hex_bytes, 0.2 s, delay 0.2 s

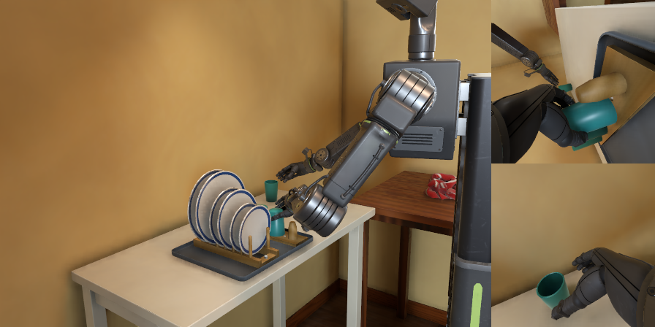R 137 492 1818, -80 58 -19, -23 0 97, 76, tips 13 -5 105, 18 84 105, 4 83 105, -10 84 102, -23 84 88. L 86 511 1411, -72 54 44, -51 1 -86, 44, tips 12 -12 104, 18 -68 105, 3 -68 105, -10 -65 102, -23 -65 92. Base. Camera 1386, -1 23 97, 100 3 0

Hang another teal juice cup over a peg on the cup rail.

7FB7FF8E38008008000DD800800800800800800800800800800800800800800800800800800800800800A21800800800800800800800800800800800800800800800800800800
